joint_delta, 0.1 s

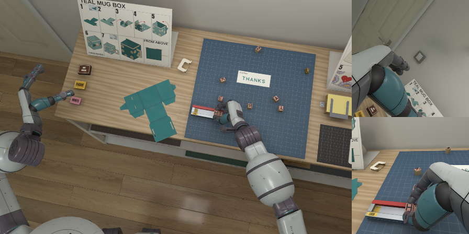R joints -18 90 46 112 84 -34 55, 705 -450 49, 16 56 -81, 95 -31 -2, 6, tips 21 40 152, 24 77 154, 9 55 79. L joints 111 39 -36 133 29 -104 129, 712 116 459, 75 -59 -30, -63 -78 -5, 119, tips 21 13 152, 30 -130 154, 6 -130 154. Torso joints 275. Base. Camera 303 -375 1483, 26 7 -96, 0 -100 -8

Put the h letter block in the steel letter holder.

R498500497499499504499494t501510497i502490497m500500500 B500500500
